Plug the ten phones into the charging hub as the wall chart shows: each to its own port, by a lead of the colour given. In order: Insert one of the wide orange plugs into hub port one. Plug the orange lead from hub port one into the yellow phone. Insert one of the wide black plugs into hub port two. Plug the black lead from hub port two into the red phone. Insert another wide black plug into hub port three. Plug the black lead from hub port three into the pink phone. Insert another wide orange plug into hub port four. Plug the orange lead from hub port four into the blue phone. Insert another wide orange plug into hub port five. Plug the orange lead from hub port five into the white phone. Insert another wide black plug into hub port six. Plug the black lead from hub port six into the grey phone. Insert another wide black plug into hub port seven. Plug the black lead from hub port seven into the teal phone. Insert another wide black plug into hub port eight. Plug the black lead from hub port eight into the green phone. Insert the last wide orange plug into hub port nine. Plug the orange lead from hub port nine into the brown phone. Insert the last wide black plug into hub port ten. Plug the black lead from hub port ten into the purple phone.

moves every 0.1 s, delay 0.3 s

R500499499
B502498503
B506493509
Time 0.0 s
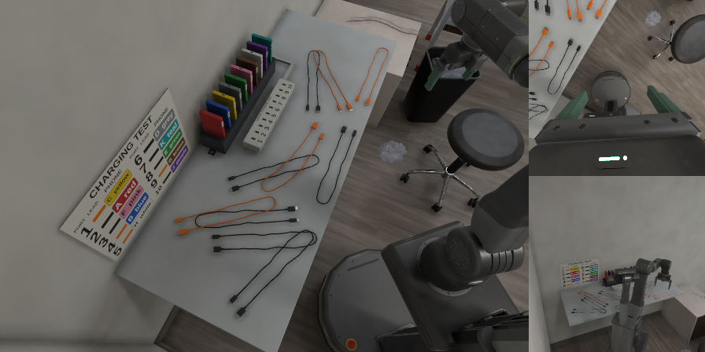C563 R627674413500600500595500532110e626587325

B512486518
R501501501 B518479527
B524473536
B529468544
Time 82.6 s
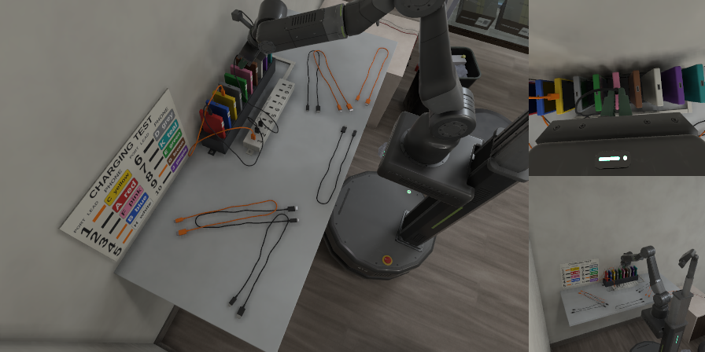C563 R481700456459590518542501591005e580602413

R501512500
R501513500
R501512500
R501509500
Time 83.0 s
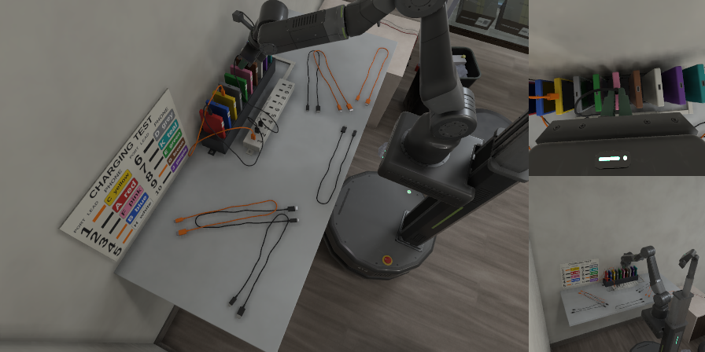C563 R481700456458589519542501591005e579602413

R501505500
R501504500
hold
hold
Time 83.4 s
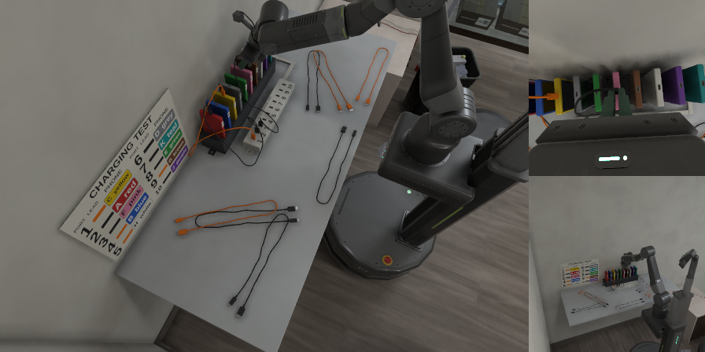C563 R481700456458589519542501591005e579602413

R501498500500500500500
R501492500
R501489500
R502491499
hold
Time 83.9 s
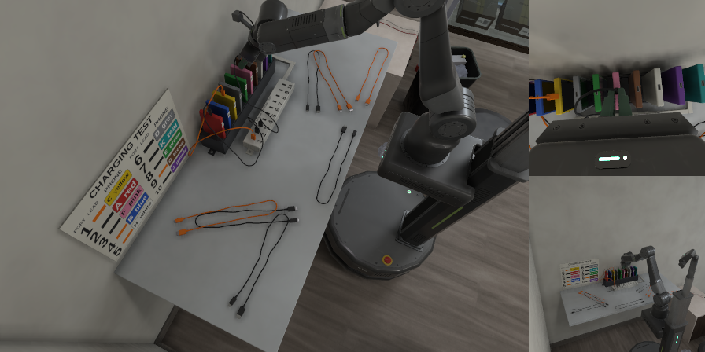C563 R481700456459589519542500591005e580602413

R501498500
hold
hold
hold
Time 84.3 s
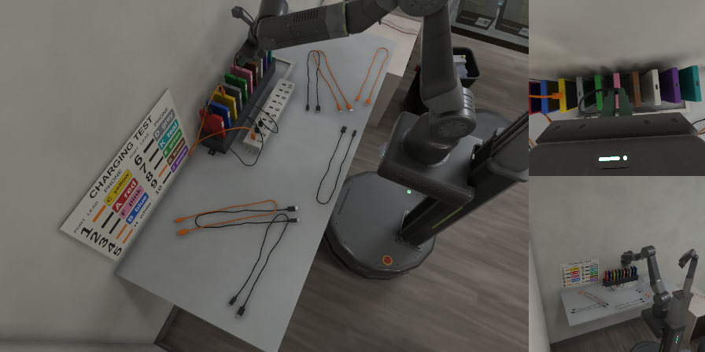C563 R481697456459589519542500591005e581601413

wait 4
R501502500
R501505500
hold
R501501500
hold
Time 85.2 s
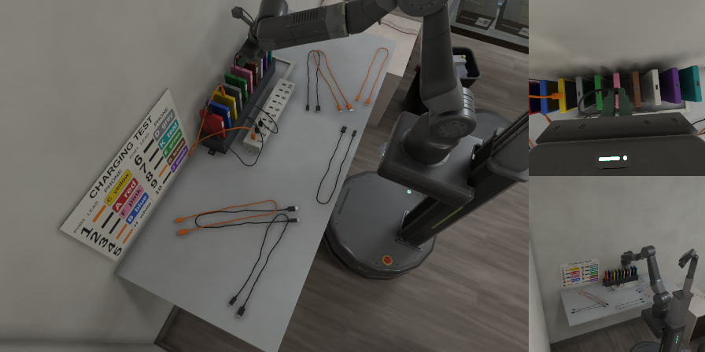C563 R481698456459589519542500591005e581601413

R501500499
R501501499
R501502500
R501503500
R501504500
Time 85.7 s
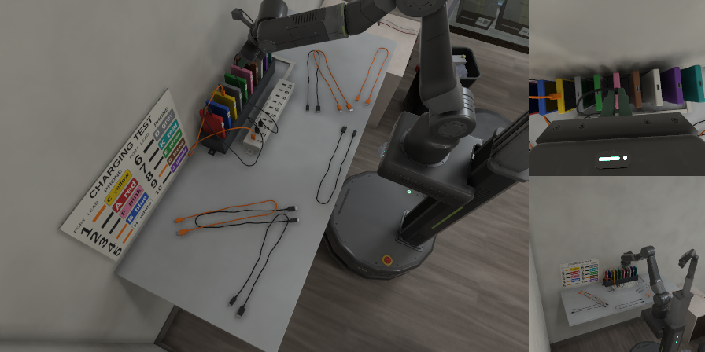C563 R481699456459589519542500591005e580602413

R501505500
R501507500
R501510500500500499500
R501512500
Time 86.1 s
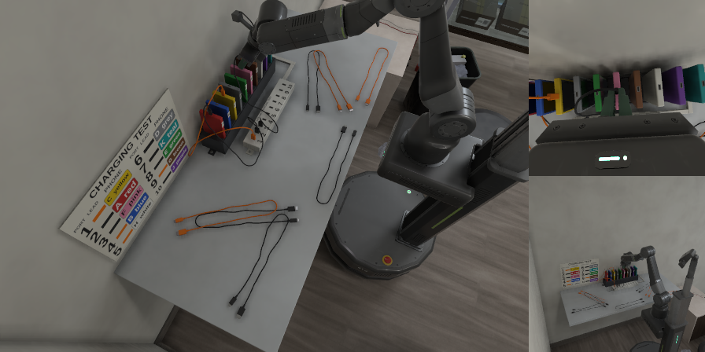C563 R481700456459589519542500591005e579602413

R501513500
R501512500
R501508500
R501505500
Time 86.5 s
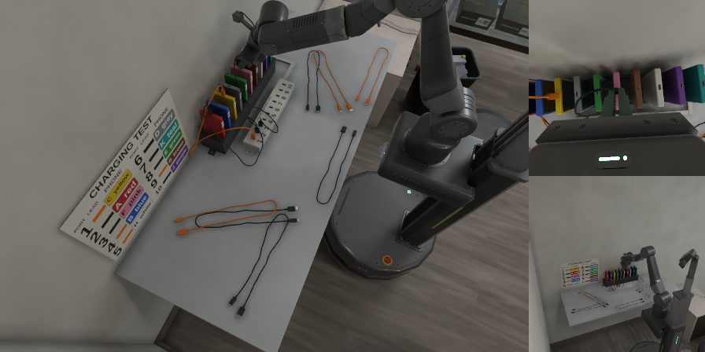C563 R481700456458588519542500591005e579602413

R501504500
hold
hold
R501498500500500500500
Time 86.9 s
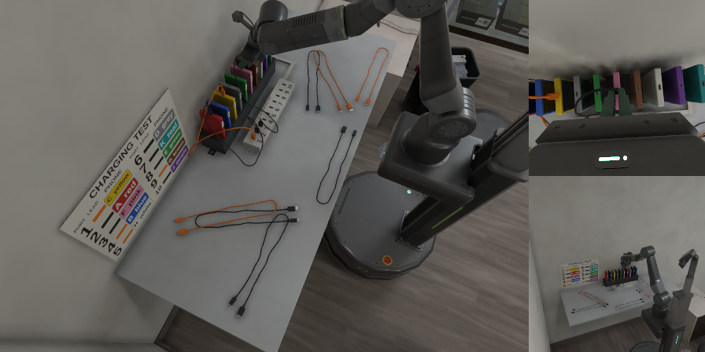C563 R481700456459589519542500591005e579602413

R501492500500500501500
R501489500
R502491500
R502495500
hold
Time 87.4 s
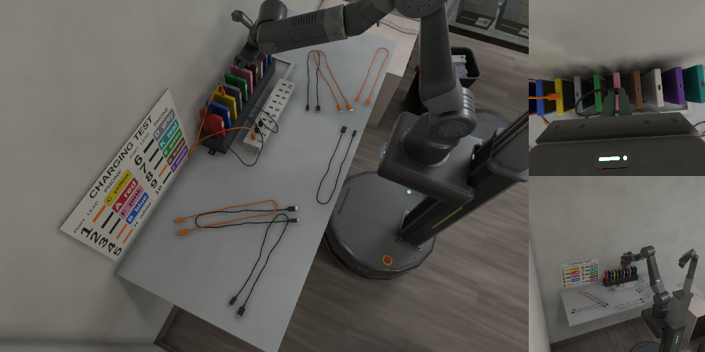C563 R481699456458589519542500591005e580602413

hold
hold
hold
hold
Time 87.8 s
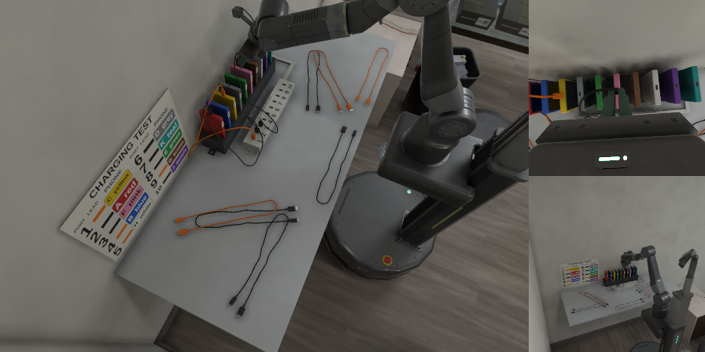C563 R481697456458589519542500591005e581601413

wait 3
R501502500500500499500
R501505500
R501504500500500499500
hold
R501499500
R501500500
R501501500
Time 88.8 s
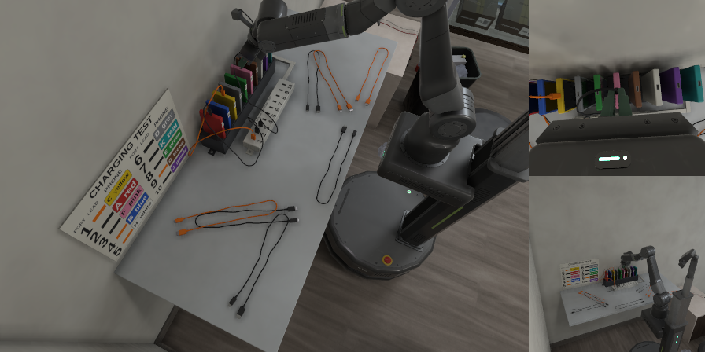C563 R481699456460589519542500591005e580602413

R501502500
R501503500
R501504500
R501505500
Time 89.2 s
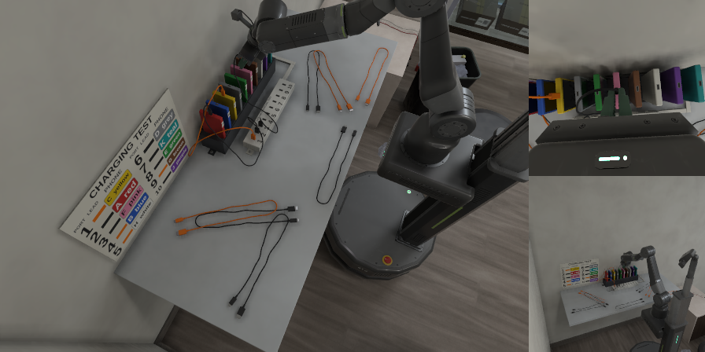C563 R481699456460589519542500591005e580602413

R501507500
R501510500499500499500
R501512500
R501513500
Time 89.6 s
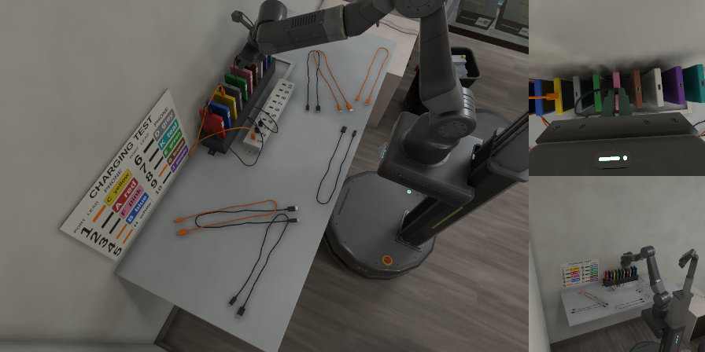C563 R481700456459589519542500591005e579602413

R501512500
R501508500
R501505500
R501504500
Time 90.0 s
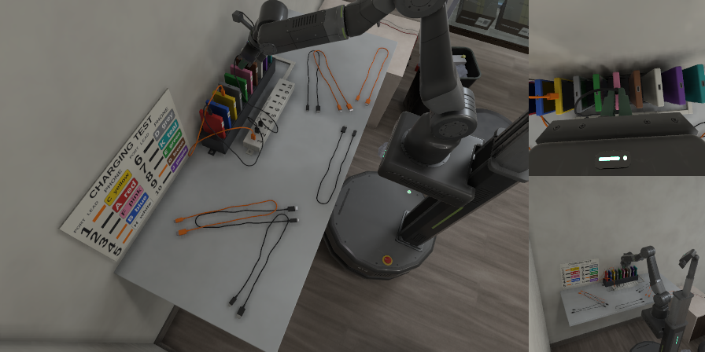C563 R481700456458589519542500591005e579602413

hold
hold
R501498500
R501492500500500500500
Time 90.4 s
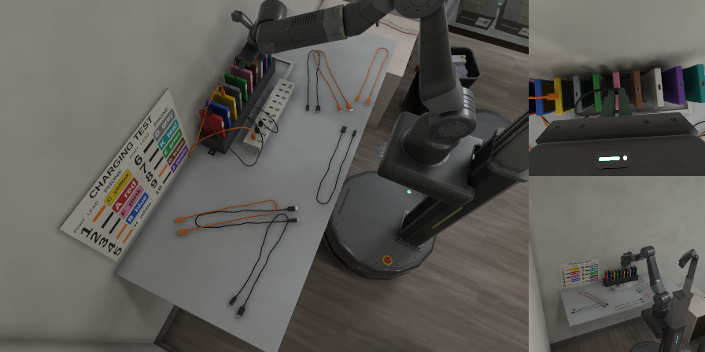C563 R481700456459590519542500591005e579602413

R501489500
R502491500
R501495500
R501498500
hold
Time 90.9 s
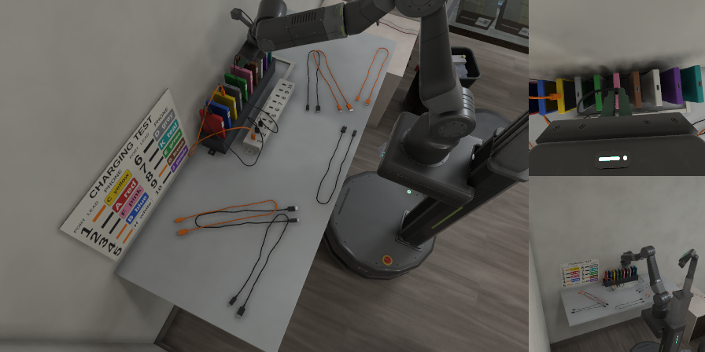C563 R481698456460590519542500591005e580602413

hold
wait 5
R501502500
R501505500
R501504500
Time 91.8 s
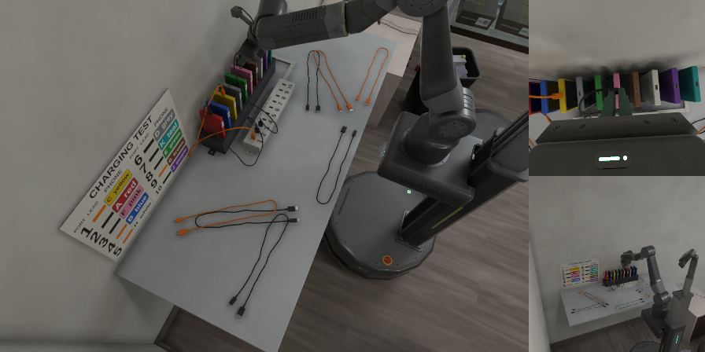C563 R481697456460590519542500591005e581601413

R501501500500500500500
hold
R501500500
R501501500
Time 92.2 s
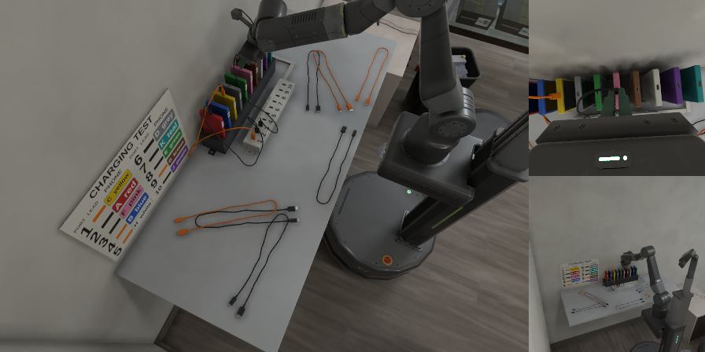C563 R481699456460590519542500591005e580602413

R501502500
R501503500
R501504500
R501505500
R502507500
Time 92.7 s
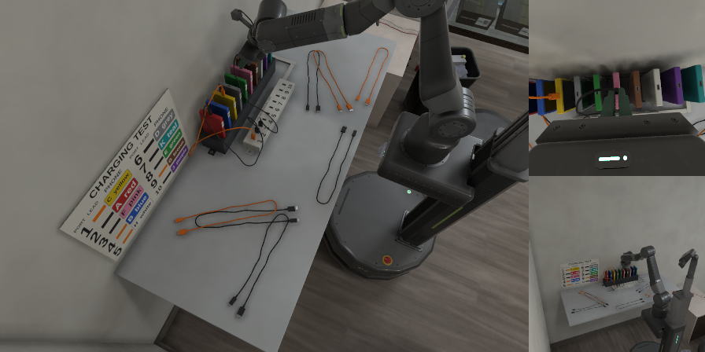C563 R481699456460590519542500591005e580602413

R502510500
R501512500
R501513500
R501512500
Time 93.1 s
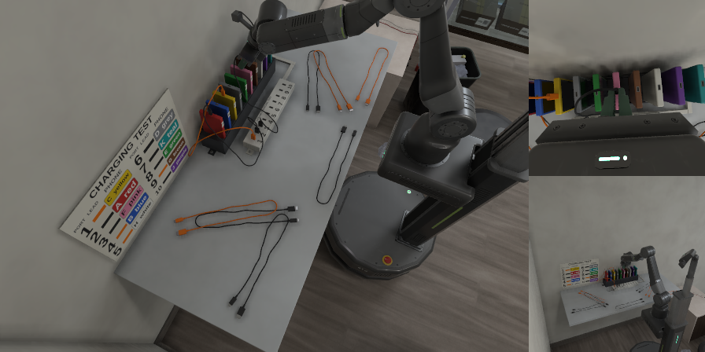C563 R481700456459589519542500591005e579602413

R501509500
R501505500
R501504500
hold
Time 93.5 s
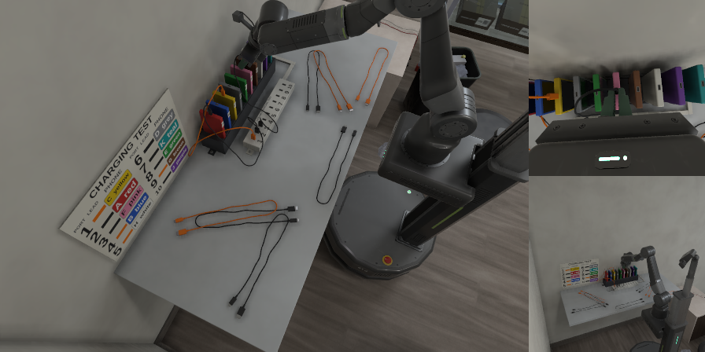C563 R481700456458589519542500591005e579602413

hold
R502498500
R502492500500500500500
R501489500
R501491499
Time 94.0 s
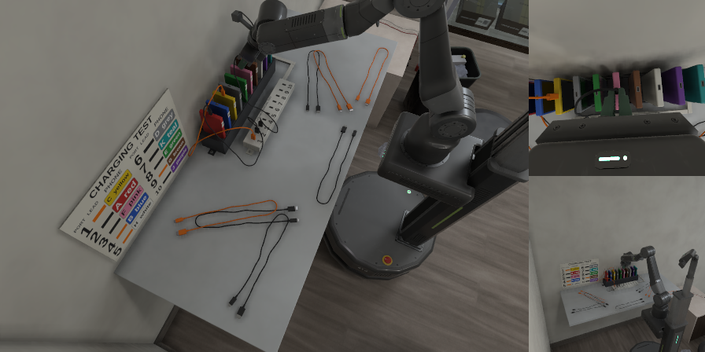C563 R481700456459589519542500591005e579602413

hold
R501498500
hold
hold
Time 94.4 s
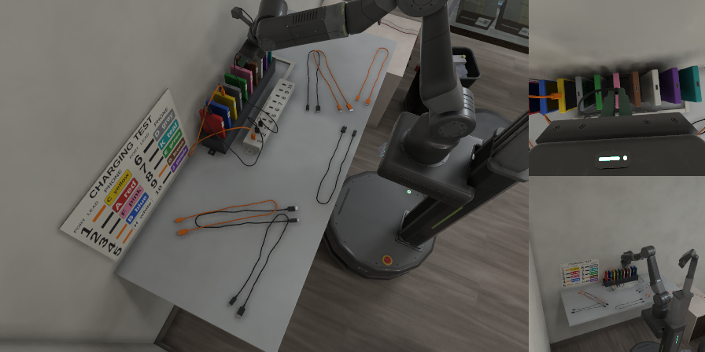C563 R481697456459589519542500591005e581601413

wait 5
R501503500
R501505500
R501503500
R501501500499500499500
hold
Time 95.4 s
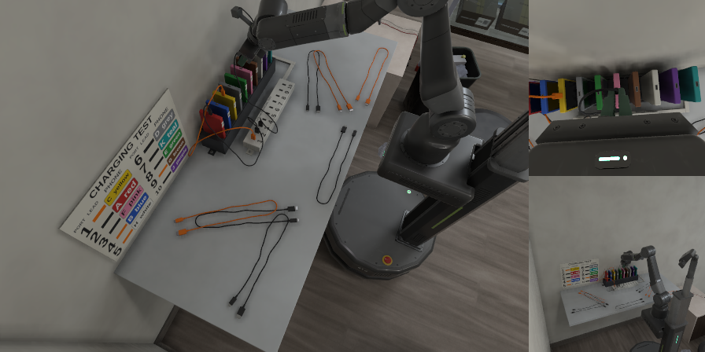C563 R481697456459589519542500591005e580601413

R501500500500500500500
R501501500
R501502500
R501503500
